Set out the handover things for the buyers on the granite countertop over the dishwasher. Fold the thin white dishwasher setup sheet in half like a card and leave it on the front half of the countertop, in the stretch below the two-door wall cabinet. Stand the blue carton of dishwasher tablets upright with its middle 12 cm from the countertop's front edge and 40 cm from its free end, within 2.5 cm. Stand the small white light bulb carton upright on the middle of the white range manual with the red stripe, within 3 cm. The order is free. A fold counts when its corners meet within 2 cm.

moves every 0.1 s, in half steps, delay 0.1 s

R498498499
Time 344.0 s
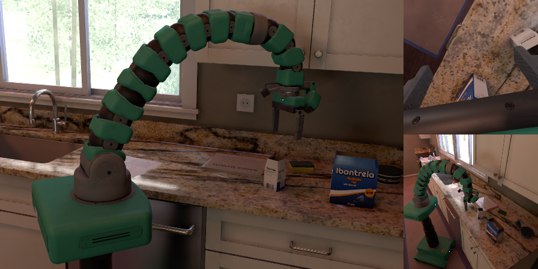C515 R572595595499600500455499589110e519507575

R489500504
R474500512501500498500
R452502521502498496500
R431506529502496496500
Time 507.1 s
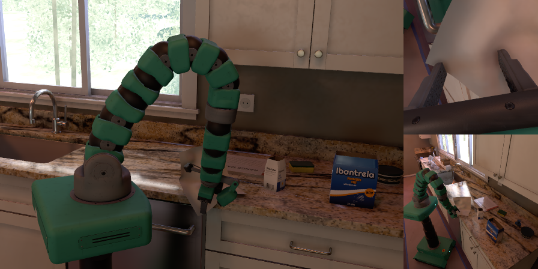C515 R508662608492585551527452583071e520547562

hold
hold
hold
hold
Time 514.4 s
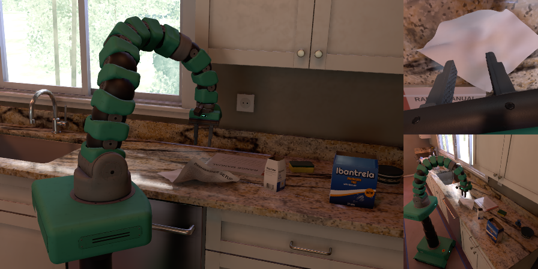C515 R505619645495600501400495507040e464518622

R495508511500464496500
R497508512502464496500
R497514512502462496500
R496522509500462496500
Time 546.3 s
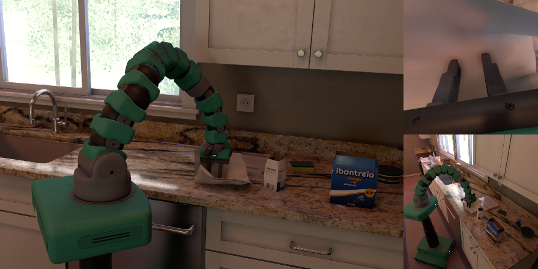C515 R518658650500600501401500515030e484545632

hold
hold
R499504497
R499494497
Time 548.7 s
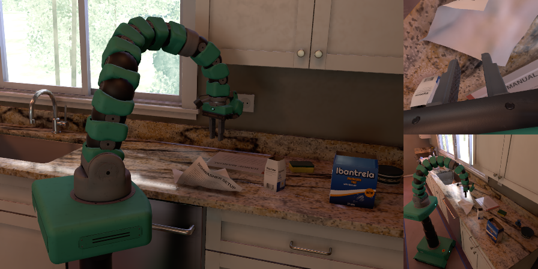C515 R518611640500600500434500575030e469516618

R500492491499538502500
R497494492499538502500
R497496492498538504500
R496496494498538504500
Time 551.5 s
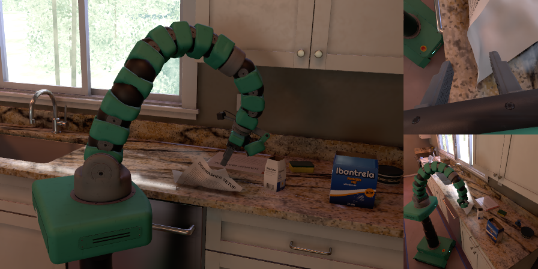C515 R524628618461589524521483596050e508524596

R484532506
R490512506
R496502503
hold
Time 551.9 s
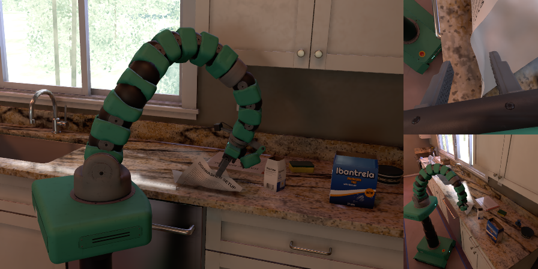C515 R521636620460588525521482596050e510530598

hold
R495506502498500499500
R490516506496500500500
R489522510495500502500
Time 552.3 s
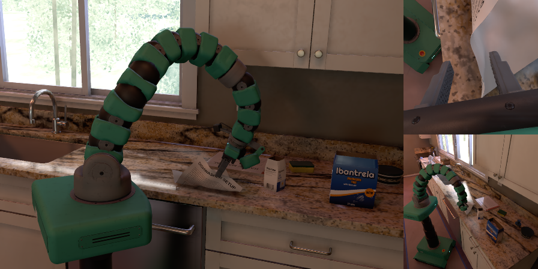C515 R520638620460588524521484596050e510531599

R489524510495500502500
R489524510495498502500
R489518508495498502500
R495508502
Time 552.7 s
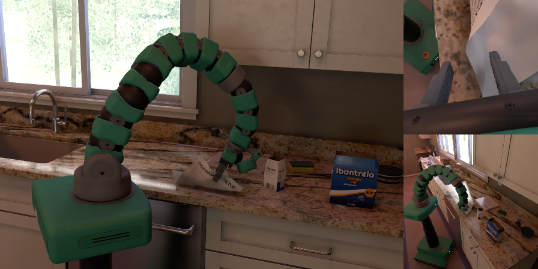C515 R517643622458588520520488597050e511535604

hold
hold
hold
R500498500500500500460
R500498500500500500460
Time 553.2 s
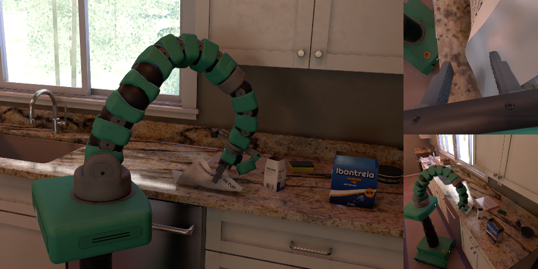C515 R517644622458589519520488597050e511536604

R498496499500500500460
R498496499500500500486
hold
hold
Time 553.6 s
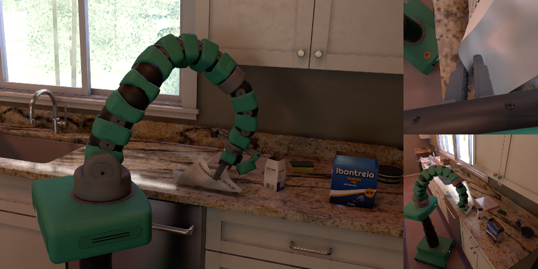C515 R517643622458588519520488597002e511536604

hold
hold
R498496499501502498500
R498492499498502495500
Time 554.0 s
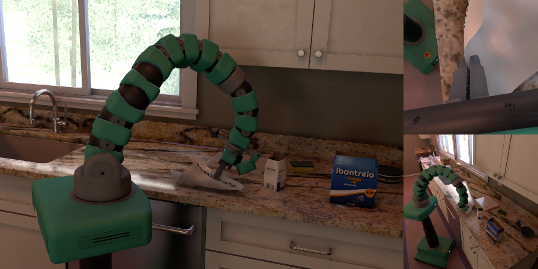C515 R517644622458589519520488597002e510535604

R496486498494504490500
R496482498493506488500
R495478496491506487500
R495478496491506487500
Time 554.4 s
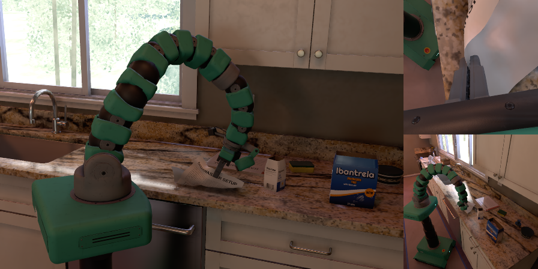C515 R517641622465592518523490597002e502531606

R495478497489506486500
R497478496490506484500
R497478496492504485500
R495476496491506487500
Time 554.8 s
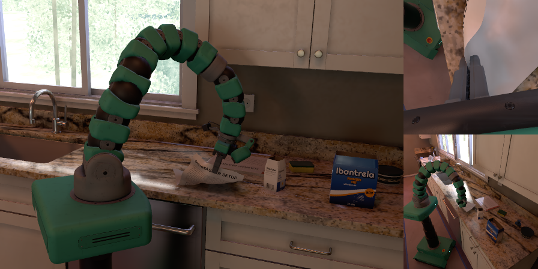C515 R517636621477596512527494596002e491526610

R495474497491506487500
R495474497490506484500
R495472497490506484500
R495470497492506485500
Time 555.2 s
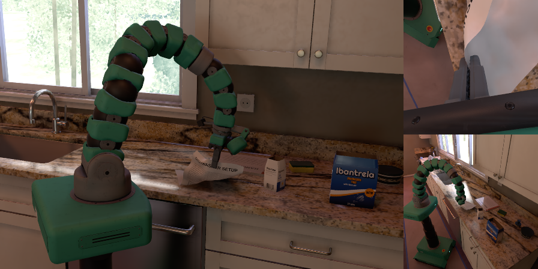C515 R516631621488599507531497595002e478523613

R496472498491506487500
R496476500490504489500
R496478500492504489500
Re472504507
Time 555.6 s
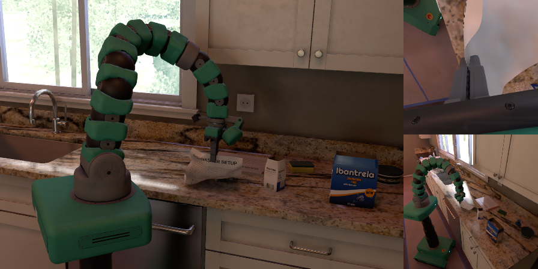C515 R515626620498600500534501594002e467523616

hold
R500498500500500500500
hold
hold
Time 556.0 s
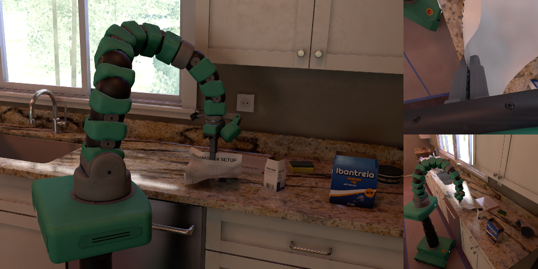C515 R515625620500600500535501594002e466523616

R500498500
hold
hold
hold
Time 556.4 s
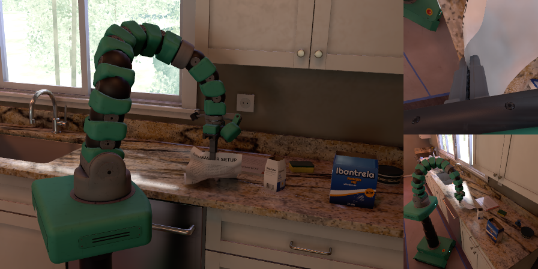C515 R515625620500600500535500594002e466523616

hold
hold
hold
hold
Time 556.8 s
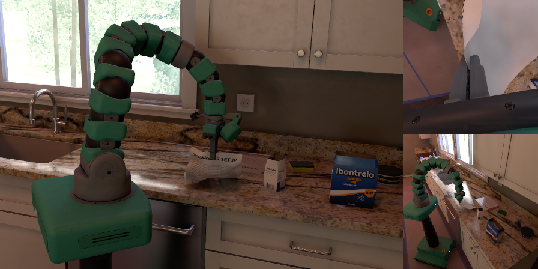C515 R515625620500600500535500594002e466523616

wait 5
R513496504
R528496507
R540496510
R542496514
R538494523
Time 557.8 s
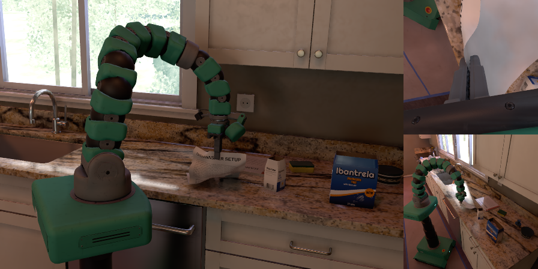C515 R521624622499600499535501594002e473524616

R530496525
R519498529
R512500530
R507500532
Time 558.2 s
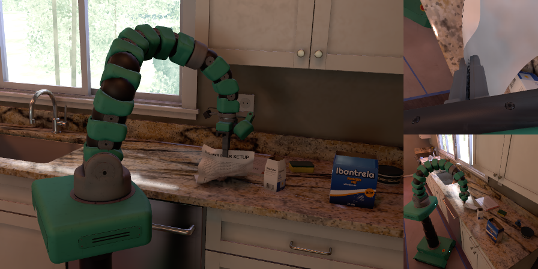C515 R527624628500600499535501594002e478526618

R505498536
R502500538
R500502538e511502510
R499502539
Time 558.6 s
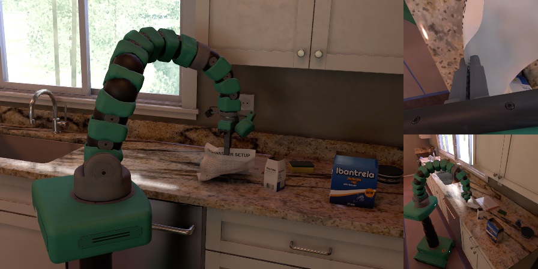C515 R529624636500600499535501594002e480527620

R497502539
R496500536
R497500530
R498500517
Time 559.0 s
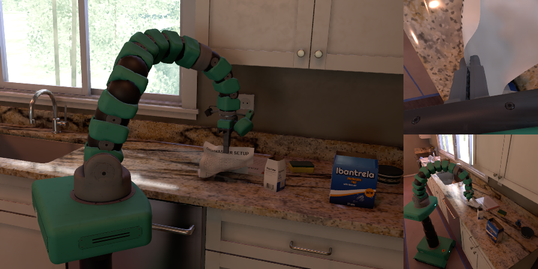C515 R528625644500600499535501594002e481529622

R499498506
hold
hold
hold
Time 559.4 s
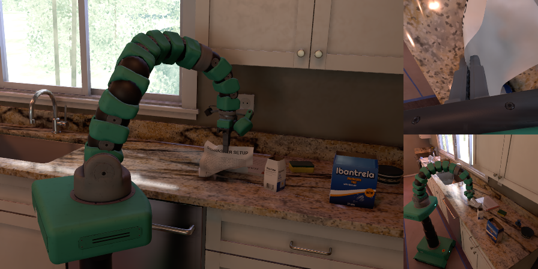C515 R528625645500600500535500594002e482529622

hold
hold
hold
hold
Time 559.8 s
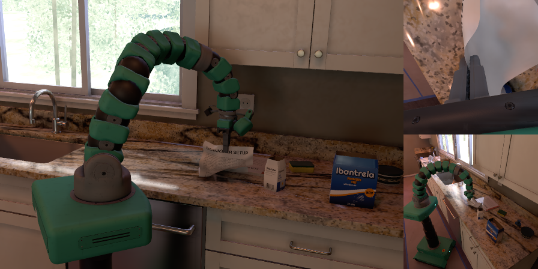C515 R528625645500600500535500594002e482529622

hold
hold
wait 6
R495496482
R490494464
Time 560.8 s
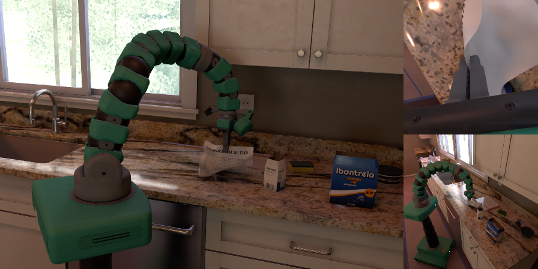C515 R528625644500600500535500594002e481528622

R486492451
R482492445498502499500
R477492447497510501500
R469496454497520501500
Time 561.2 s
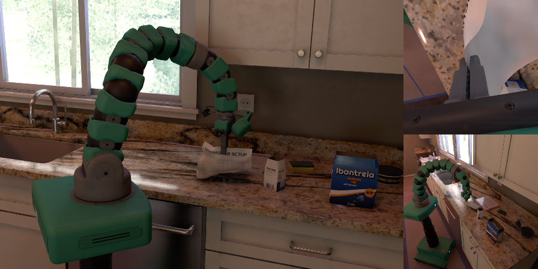C515 R525624634500600500537500593002e477525620

R467498475498526499500
R467498491498528499500
R466500501497530501500
R466500501499530502500
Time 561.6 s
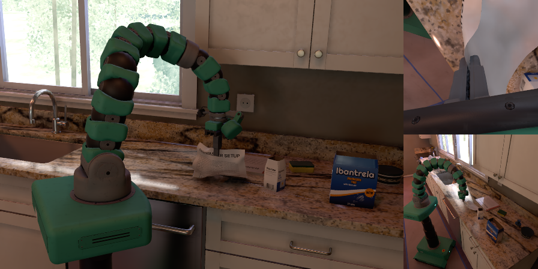C515 R517624630500600500556500583002e468524619

R466500501499530502500
R468500502500530500500
R469498505500532500500
R468498502500530500500e475494501
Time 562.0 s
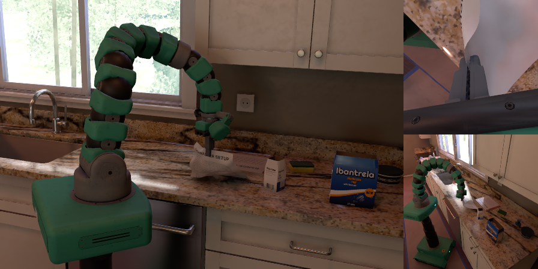C515 R510625631500600500574500567002e461525620

R468498502500530500500e478492500
R468500502497530501500
R465500503497530501500
R467500504500530500500
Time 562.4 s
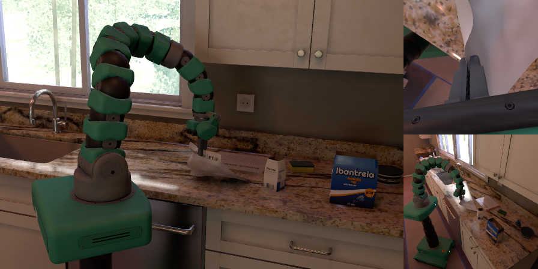C515 R503625632500600500587500549002e455525621

R469502505502530501500
R472502509502530501500e480498499
R474504512504530500500e486492498
R473506514507528499500e483496498
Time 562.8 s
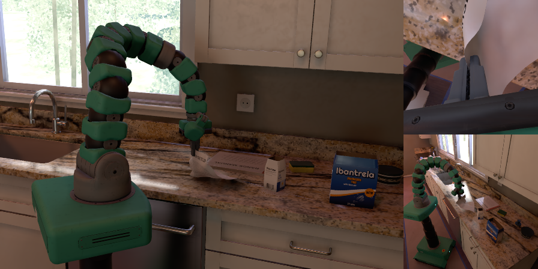C515 R498626634500600502596499527002e450524620

R474506517507528499500e479498499
R475506519506530496500
R476506522508530497500
R475506519507528499500
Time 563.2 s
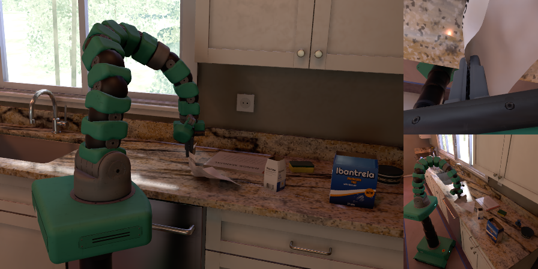C515 R492628638503600508600497505002e445524620

R479506516507528499500
R478508518508530497500
R478506518508530497500
R475506519508528497500
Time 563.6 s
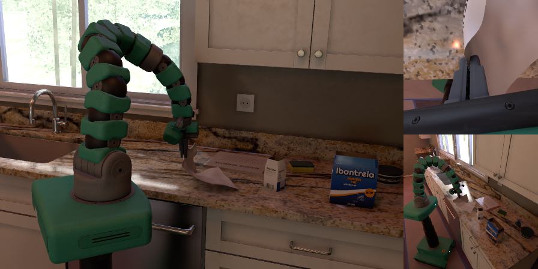C515 R487630641507599513598496483002e439525620

R477506520508528497500
R477506520508528497500
R478506518507528499500
R479506516510528498500
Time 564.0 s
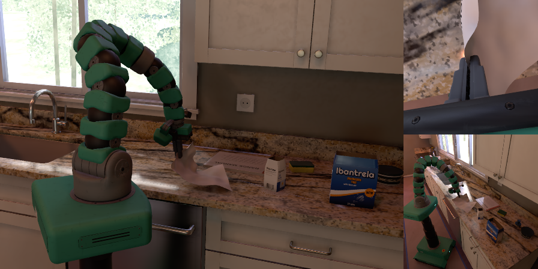C515 R483632646511598517592496462002e433526621

R481510517512526494500
R481514516511522492500
R486516515510516489500e480508504
R490518515510512489500e496502505
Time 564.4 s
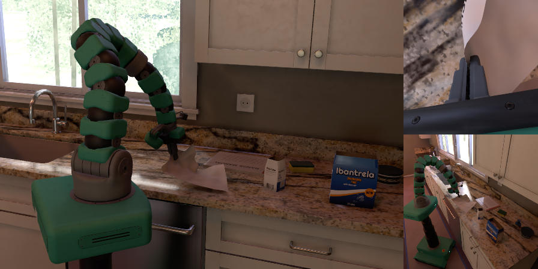C515 R479636649520596522585494447002e429527621

R493518519512510488500e511496505
R494522508511510487500e510502507
R492522494505510489500
R492516498504506491500
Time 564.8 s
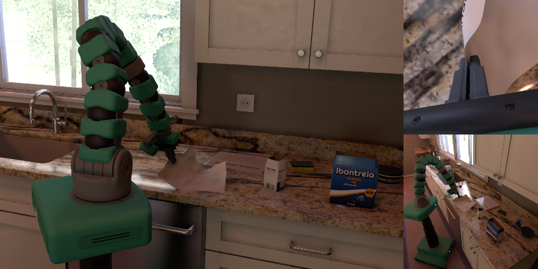C515 R478641651530592526580491440002e427529622

R496506505503502495500
hold
hold
R498498499
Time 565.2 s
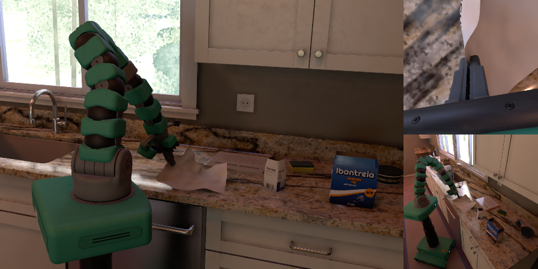C515 R478642651532591527579490440002e422533623

hold
hold
hold
hold
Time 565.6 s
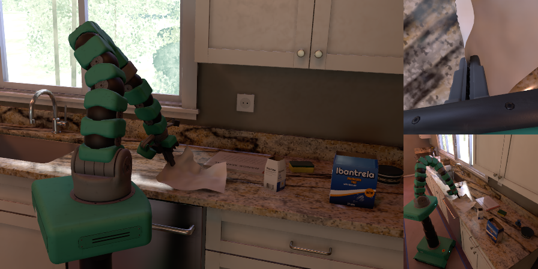C515 R477642651532591527579490440002e422533623

hold
hold
hold
hold
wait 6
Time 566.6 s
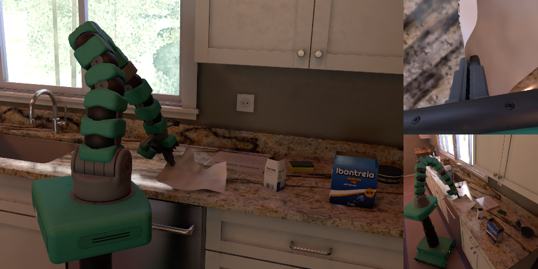C515 R477642651532591527579490440002e422533623

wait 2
R500498500500500500540
R500498500500500500540
R500498500500500500540
R500498500500500500534
hold
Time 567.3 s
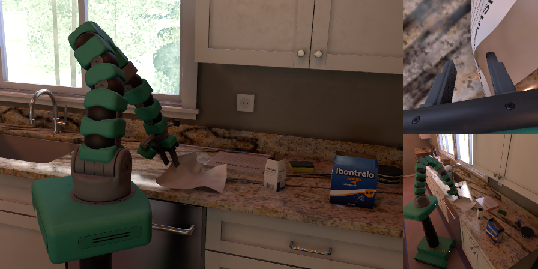C515 R478642651532591527579490440050e422533623

hold
hold
hold
hold
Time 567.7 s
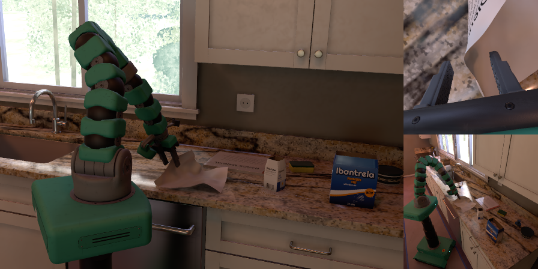C515 R478642651532591527579490440050e422533623

hold
hold
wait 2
R494480495501500498540
R489464490501502498540
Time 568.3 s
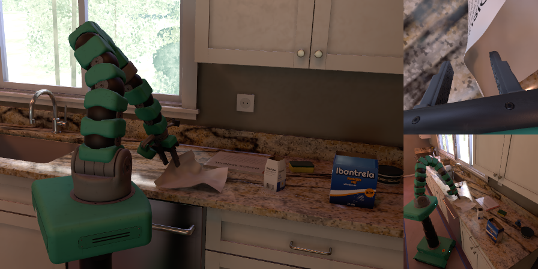C515 R477642651532591527579490440050e422532622

R488460488500502500540
R491466491500500500540
R493468492500500500520
R493468492
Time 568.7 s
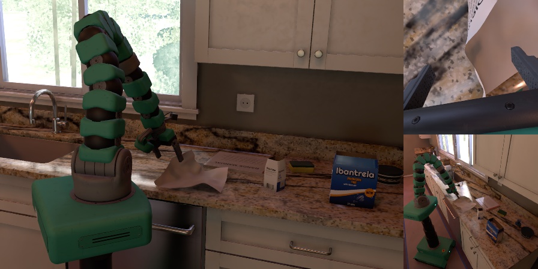C515 R475634649533590527579490440110e433519615

R495468493500502500500e567460463
R491460491e549466457
R488440488499502497500e549458439
R486424487e544452426
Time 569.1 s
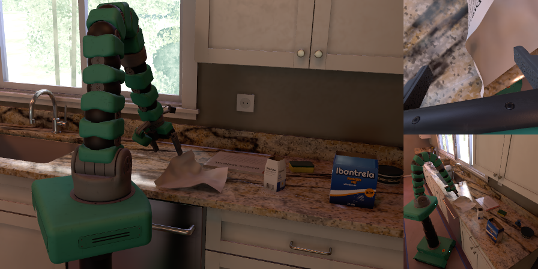C515 R472626647532591527579490440110e446509603

R490418484497496496500e546458422
R504416482492486494500e556466420
R523436484489478490500e556482438
R537464491487472485500
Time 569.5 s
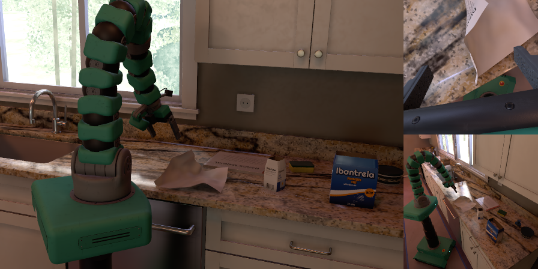C515 R472609643533591527583486447110e457502586

R545486495485470484500
R546494493485470484500
R546496493485468484500
R546496493485468484500
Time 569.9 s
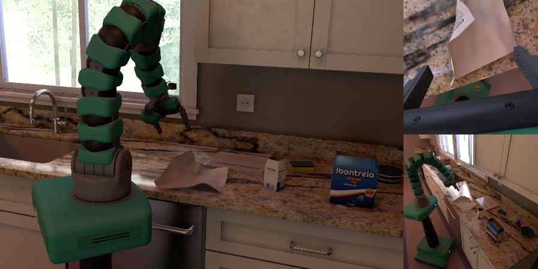C515 R480606642535590526590474466110e463503584

R546496493486468487500
R546496493486468487500
R544494492485468484500
R544496492485468484500
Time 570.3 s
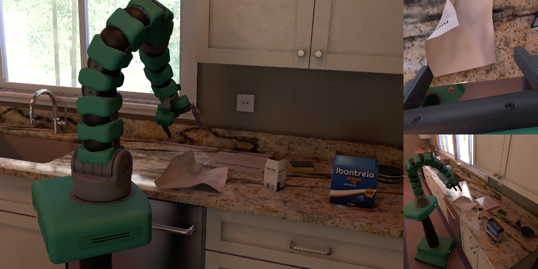C515 R491606641538589526592461496110e471505581

R544496492487470485500e512500494
R546496493487470485500e510500494
R543496494487468485500e512502493
R544496492487468485500e515504492
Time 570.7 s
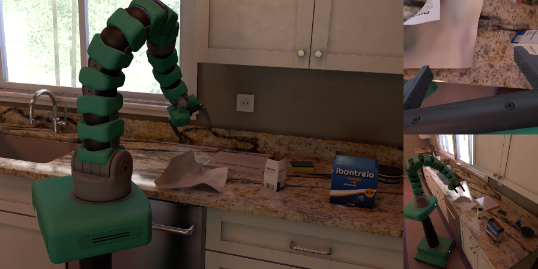C515 R500606639542587526585453523110e474506579

R543496494485468486500e516502494
R546496493485468486500
R546496493487468485500
R544496492487468485500
